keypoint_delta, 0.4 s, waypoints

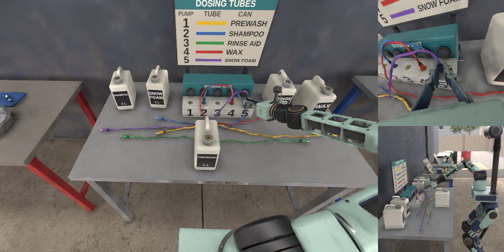R 292 574 663, -30 47 83, 94 0 34, 14. Base. Camera 1449, 0 75 66, 100 0 0

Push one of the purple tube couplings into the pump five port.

R500497502512503502487503493 B500500500
